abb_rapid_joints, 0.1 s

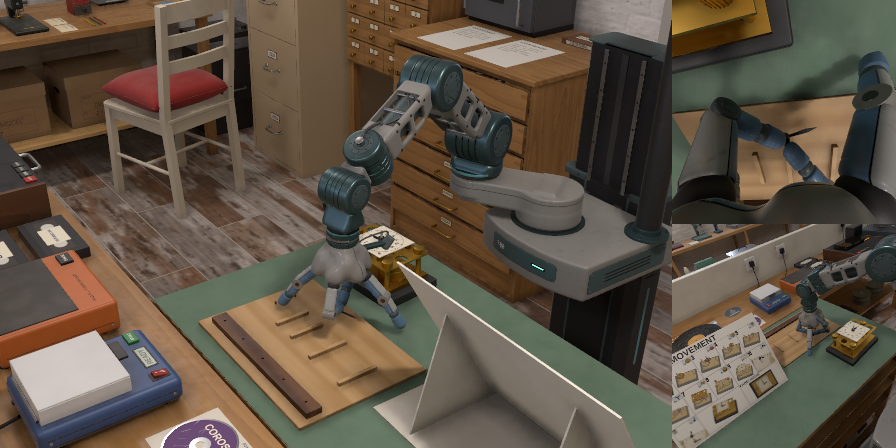R joints 58 -78 42 80 4 57 -24, 592 -1 840, 2 -3 -100, 77 64 0, 4, tips 0 -11 127, 115 0 145, 0 12 127, -113 0 147. Torso joints 544. Base. Camera 1292 1094 1725, -47 -75 -47, -84 54 -1
MoveAbsJ [58.5,-77.9,42.4,80.0,4.1,56.9,-23.9], vmax, fine, tool0;
g_MoveTo 3.9;
Set_thumb [0.0,-10.8,127.5];
Set_index [115.4,0.0,144.9];
Set_middle [0.0,12.1,127.1];
Set_ring [-112.8,0.0,147.0];
Set_torso [543.6];
Set_base [0.0,0.0,0.0];

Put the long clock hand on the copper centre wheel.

MoveAbsJ [60.1,-79.6,41.5,77.4,4.5,60.5,-24.3], vmax, fine, tool0;
g_MoveTo 1.1;
Set_thumb [0.0,-10.3,126.9];
Set_index [109.4,0.0,148.9];
Set_middle [0.0,10.1,125.1];
Set_ring [-106.8,0.0,151.0];
Set_torso [546.1];
